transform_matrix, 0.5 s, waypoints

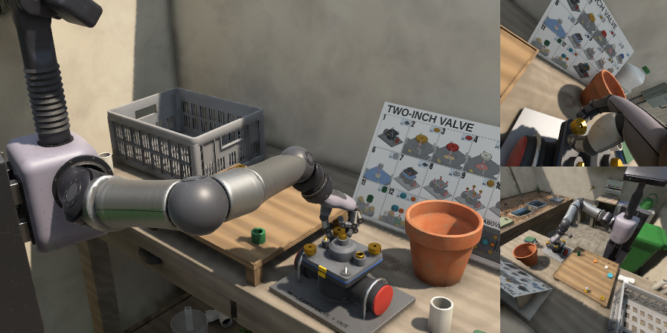R 516 -318 118, 1 0 -100, 95 -30 1, 28, tips 12 19 104, 20 59 105, 5 59 105, -8 34 55. Base. Camera -179 -1133 768, 47 78 -42, 85 -53 -4
matrix: 0.301 0.953 0.006 0.516 0.953 -0.301 0.002 -0.318 0.004 0.005 -1.000 0.118; gripper: 0.028; thumb: 0.012 0.019 0.104; index: 0.020 0.059 0.105; middle: 0.005 0.059 0.105; ring: -0.008 0.034 0.055
base: 0.000 0.000 0.000

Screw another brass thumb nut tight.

matrix: 0.303 0.953 0.006 0.516 0.953 -0.303 0.003 -0.319 0.004 0.005 -1.000 0.121; index: 0.019 0.060 0.105
